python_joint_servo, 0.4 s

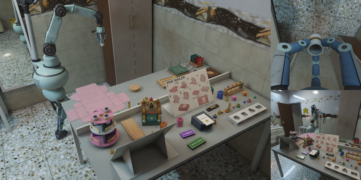R joints 32 17 89 3 70 -81, 427 -255 351, -1 0 -100, 66 75 0, 31, tips 0 -24 147, 20 11 147, -20 12 146. Torso joints 308. Base. Camera -1041 -2038 1271, 61 56 -56, 66 -75 -4
arm.servo_j([0.552, 0.296, 1.560, 0.052, 1.214, -1.421])
arm.gripper.move(0.031)
arm.move_thumb(0.000, -0.024, 0.147)
arm.move_index(0.020, 0.011, 0.147)
arm.move_middle(-0.020, 0.012, 0.146)
torso.move(0.308)
base.move(0.000, 0.000, 0.000)

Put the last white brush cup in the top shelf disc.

arm.servo_j([0.554, 0.298, 1.558, 0.054, 1.214, -1.423])
arm.gripper.move(0.015)
arm.move_thumb(0.000, -0.016, 0.144)
arm.move_index(0.010, 0.005, 0.143)
arm.move_middle(-0.012, 0.007, 0.143)
base.move(-0.130, -0.002, 0.197)
